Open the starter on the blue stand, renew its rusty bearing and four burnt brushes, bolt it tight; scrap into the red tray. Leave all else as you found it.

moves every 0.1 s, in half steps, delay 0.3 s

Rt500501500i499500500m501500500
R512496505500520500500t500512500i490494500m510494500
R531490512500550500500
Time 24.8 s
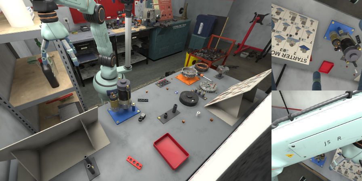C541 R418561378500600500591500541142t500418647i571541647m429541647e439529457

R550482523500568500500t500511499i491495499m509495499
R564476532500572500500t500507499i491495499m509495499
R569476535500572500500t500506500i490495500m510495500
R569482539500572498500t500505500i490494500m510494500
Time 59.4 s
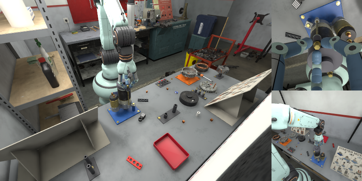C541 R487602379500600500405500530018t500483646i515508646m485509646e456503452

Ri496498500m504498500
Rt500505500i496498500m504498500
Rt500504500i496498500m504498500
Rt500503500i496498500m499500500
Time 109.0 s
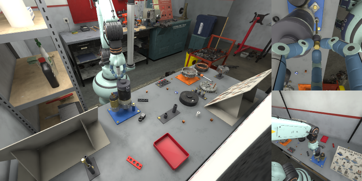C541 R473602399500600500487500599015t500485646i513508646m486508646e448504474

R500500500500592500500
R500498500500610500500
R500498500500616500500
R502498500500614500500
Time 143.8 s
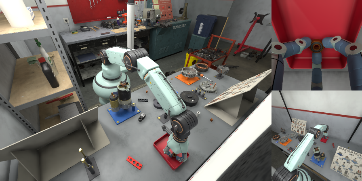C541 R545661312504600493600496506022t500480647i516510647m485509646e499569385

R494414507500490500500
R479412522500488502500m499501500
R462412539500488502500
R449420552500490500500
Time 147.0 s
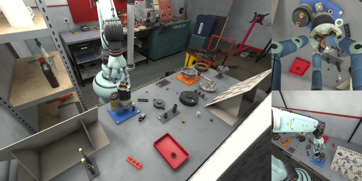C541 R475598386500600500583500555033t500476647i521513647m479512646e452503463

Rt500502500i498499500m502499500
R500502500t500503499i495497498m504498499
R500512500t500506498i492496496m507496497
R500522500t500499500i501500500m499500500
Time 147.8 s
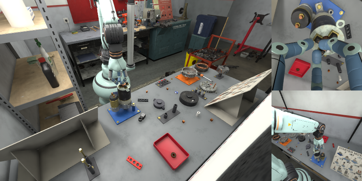C541 R475602386500600500583500555013t500484645i512507644m487507645e453503462

hold
R500502500
hold
hold
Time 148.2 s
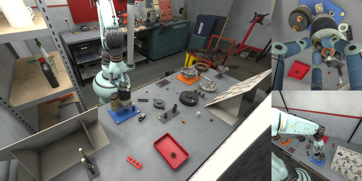C541 R475606386500600500583500555019t500482646i515509647m485509646e453503460

Rt500505500i495497500m503498500
hold
Rm504498500
Rt500505500i495497499m504498500
Rt500504500i497498499m504498500
Rt500504500i499500499m500501500
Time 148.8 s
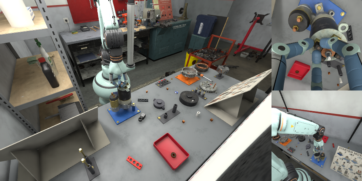C541 R475606386500600500583500555013t500486646i512507647m486507646e453503460

Rt500501500i498499499m501500499
Rt500503498i493497497m506497497
Rt500505497i489494495m511494495
Rt500507496i488494494m511494494
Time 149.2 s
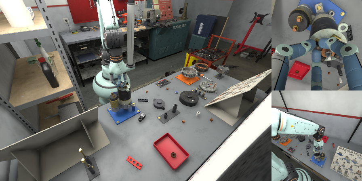C541 R475606386500600500583500555009t500490647i512506647m487507647e453503460

Rt500506497
R500496500
R500492500
R500486500
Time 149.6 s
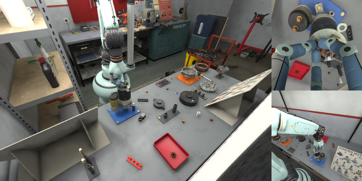C541 R475606386500600500583500555006t500491646i510505647m488506646e453503460

R500484500m511496495
R500480500
R500478500
R500486500
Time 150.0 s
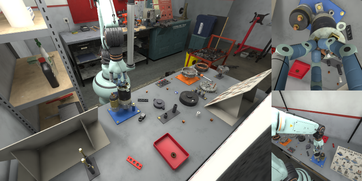C541 R475604386500600500583500555005t500491646i510505647m489505646e453503461

hold
hold
R503480495
R511462488
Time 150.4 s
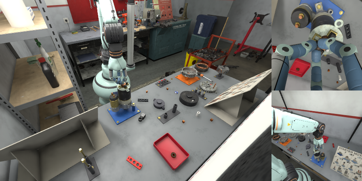C541 R475600386500600500583500555005t500491646i510505647m489505646e453503463

R530464468502500499500
R549476446
R563486432500500500500i488496494m511497495
R568496427
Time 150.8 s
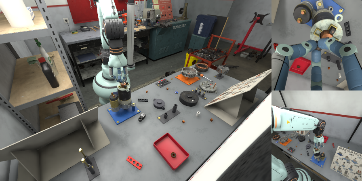C541 R477595384500600500583500555005t500491646i510505647m489505646e453503463

R568508429
R565522431
R560540436
R557556439
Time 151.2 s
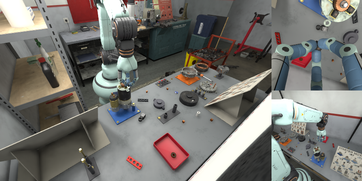C541 R490593369500600501583500555005t500491646i510505647m489506646e458504448

R557562441
R557564441
R554562443
R554562443
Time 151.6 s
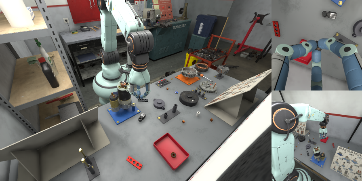C541 R503602355499600501583500555005t500492645i510505647m489506646e467509430

R555562441
R555564441
R554566443
R552570444
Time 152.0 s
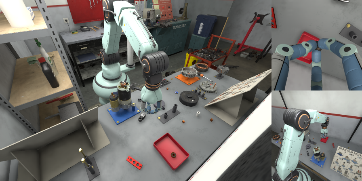C541 R516616342499600501583500555005t500492645i510505647m489506646e477519415

R547576449
R541580456
R530588468
R517594481t500504498i488497494m511496494
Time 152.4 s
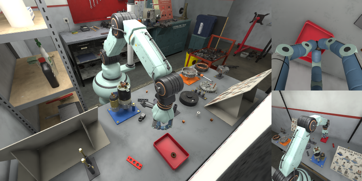C541 R527631330499600501583500555005t500492645i510505647m489506646e486534401

R508582492
R502566499
R500546500
R500530500
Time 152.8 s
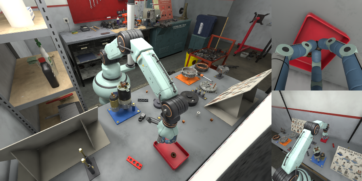C541 R533650324500600501583500555005t500491646i510505647m489506646e493549392

R500514500
hold
hold
Rt500503499i491498495m509498496
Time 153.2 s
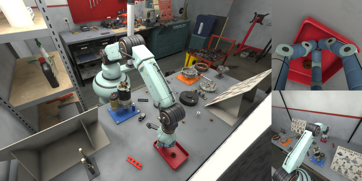C541 R533659324500600500583500555005t500491645i510505647m489506646e494554389

R500498500t500501500i497499499m503499499
Rt500499500i501501500m499500500
R500494500t500497500i503502500m497502500
R498478500t500495500i504502500m496503500
R500456500t500492500i506504499m495504499
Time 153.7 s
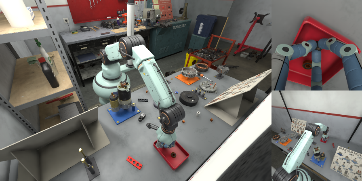C541 R533659324500600500583500555006t500491646i510505647m489506646e494554389

R503436503i504503500m497502500
R510424509500502500500i502502500m499501500
R529430527500512500500
R548444548500526500500
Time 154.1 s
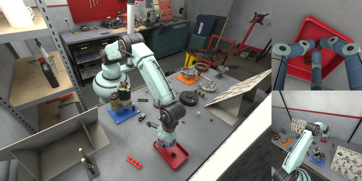C541 R533654324500600500583500555015t500486646i514508647m485508646e494552390

R562466560502532500500t500499501
R569484565502532500500
R571496568500532500500
R571498568500532500500
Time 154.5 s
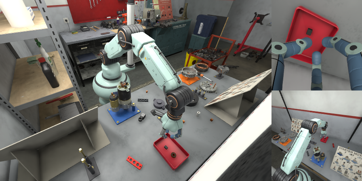C541 R539639329500600500588500547021t500482646i516510647m484509646e494544397

R570500570500532500500
R571504568500530500500
R569512565502532499500
R566524562502530499500
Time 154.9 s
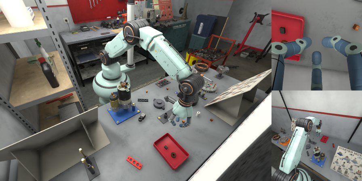C541 R555637344500600500597500524022t500481647i516510647m484509646e501541404

R547542544500518500500
R525556524
R510552510
R501540502500500498500
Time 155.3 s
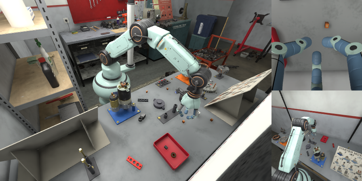C541 R570640358500600500600500500022t500481647i516510647m484509646e509543410

R500522500
hold
hold
hold
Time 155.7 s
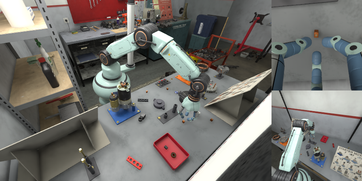C541 R573651362500600500600500498022t500481647i516510647m484509646e513548410

R499512498500502500500
R499526498500504500500
R500534498
R500532498500502500500
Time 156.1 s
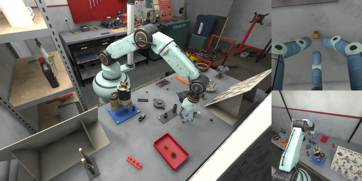C541 R573652362500600500600500498022t500481647i516510647m484509646e513548410

R500526498
R500516500
R500508500
hold
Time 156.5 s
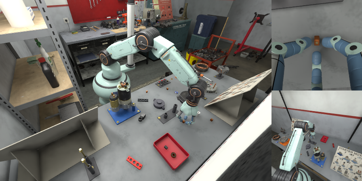C541 R573659361500600500600500495022t500481647i516510647m484509646e514552408

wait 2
Rt500506500i496497500m504498500
hold
Rt500506500i495497500m504498500
Rt500506500i495497500m504498500
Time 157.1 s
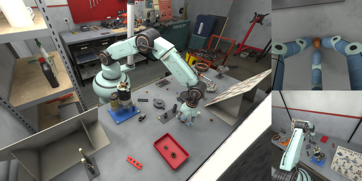C541 R573660361500600500600500495021t500481647i516510647m484509646e515553408

Rt500501499i499500499m504498500
Rt500500499i500500499m504498500
Rm504497500
Rm504497500
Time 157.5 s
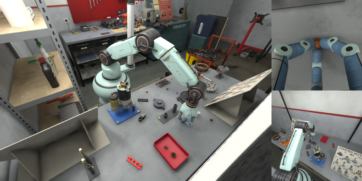C541 R573660361500600500600500496011t500488648i512507648m488507647e515553408

Rm504497500
Rt500503499i497498498m502499498
Rt500505498i493496497m504498497
Ri494496497
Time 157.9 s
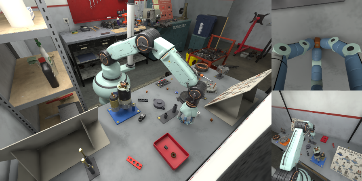C541 R573660361500600500600500496009t500487647i513508647m492504647e515553408

R500498500t500505498
R500494500i495496498
R500488500
R500480500i495495497
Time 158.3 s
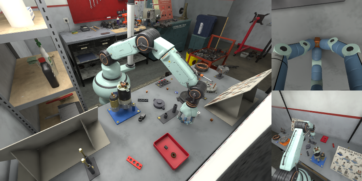C541 R573660361500600500600500496006t500488646i511507646m494504646e515553408

R500474500
R500470500
R500474500
hold
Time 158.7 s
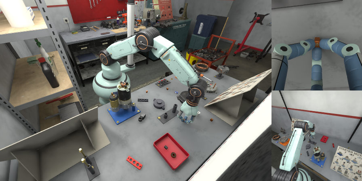C541 R573657361500600500600500496006t500488646i511507646m494504646e514552408

hold
hold
R500476500500512500500
R498452501500524500500
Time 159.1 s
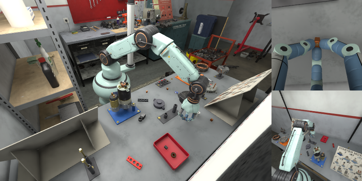C541 R573653361500600500600500496006t500488646i511507646m494504646e513549409

R489430504500528500500
R474420506502530500500
R455418510500530500500
R435422514500528500500
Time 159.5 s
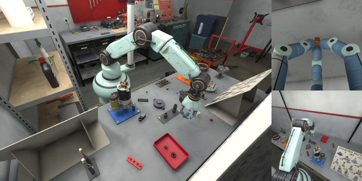C541 R573646361500600500599500484006t500488646i511507646m494504646e512547410

R422428517500528502500i496494497
R417436520501528502500t500506497i495493497m504498498
R415442521502528500500i494493496m505497497
R411442521502530500500
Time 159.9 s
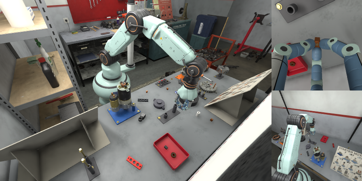C541 R561628364501600500593499463006t500488646i511507646m494504646e502533415

R411444521501530502500i493493496
R413444519501528502500
R412444519500528502500t500507497
R411444521500528502500
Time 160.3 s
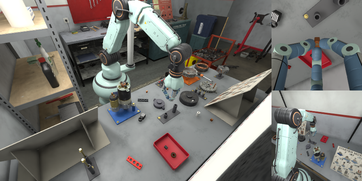C541 R543615369501600500582499443005t500488646i512507646m494504645e487519423

R411442521501530502500
R413444519501528502500
R411448521501528502500
R409454522502528500500i493493495m503498498
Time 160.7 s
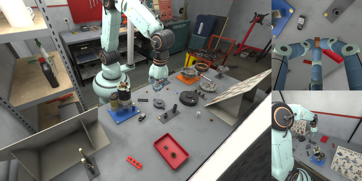C541 R523603373501600500568499427005t500489646i512507646m494503645e472509434

R402472523500530500500
R398488524500530502500
R398498524501528502500
R399502522501528502500
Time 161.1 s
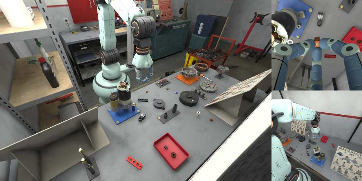C541 R503592378501600500550500414005t500489646i511507646m494504645e460504447

R412512519501528502500
R433522515501528502500
R463532508500528502500
R487534501500528502500
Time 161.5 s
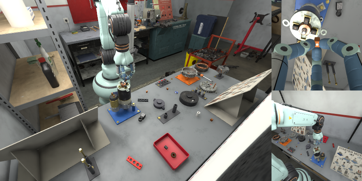C541 R481592384501600500530500405005t500489646i511507646m494504645e453503460

R498522500500518502500t501506497i494494497m501499500
R500508500t500505497i496495497
Ri495495497
hold
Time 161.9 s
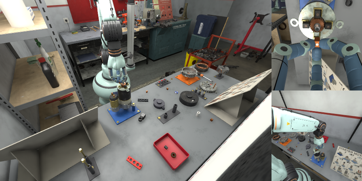C541 R474599385500600500510500401005t500489646i511507646m494504645e453503463

R500502498m501499499
R500508500500504500500
R498516501500508500500
R500518502
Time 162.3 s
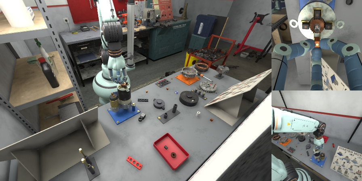C541 R474599385500600500509500400006t500488646i512507646m494504646e453503463

R502516500
R502514500
R500514500
R498514500
